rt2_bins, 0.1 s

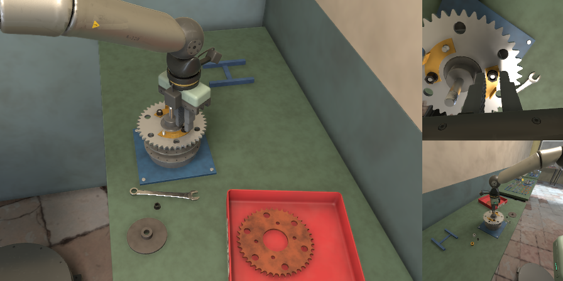R 601 -14 132, 0 0 -100, 60 -80 0, 17. Camera 487 -669 777, 18 66 -73, 97 -22 4

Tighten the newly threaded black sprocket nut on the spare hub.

0 128 129 128 128 128 170 216
